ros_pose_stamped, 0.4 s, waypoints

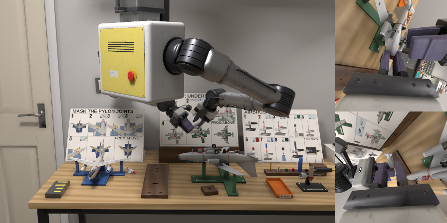R 392 40 261, 5 62 -78, 22 -77 -60, 22. L 357 70 224, 20 -74 -65, -28 -68 68, 12. Base. Camera -791 -967 643, 68 70 -21, 72 -69 0
right_pose: {position: {x: 0.3917, y: 0.0404, z: 0.2608}, orientation: {x: -0.939, y: -0.096, z: -0.058, w: 0.325}}
right_gripper: {position: 0.0223}
left_pose: {position: {x: 0.3570, y: 0.0697, z: 0.2240}, orientation: {x: 0.903, y: -0.091, z: 0.150, w: 0.392}}
left_gripper: {position: 0.0121}
base: {forward: 0.0000, left: 0.0000, turn_left: 0.000}

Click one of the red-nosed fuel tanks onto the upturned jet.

right_pose: {position: {x: 0.3944, y: 0.0593, z: 0.2392}, orientation: {x: -0.936, y: -0.096, z: -0.063, w: 0.333}}
left_pose: {position: {x: 0.3558, y: 0.0700, z: 0.2232}, orientation: {x: 0.903, y: -0.090, z: 0.149, w: 0.392}}
left_gripper: {position: 0.0001}
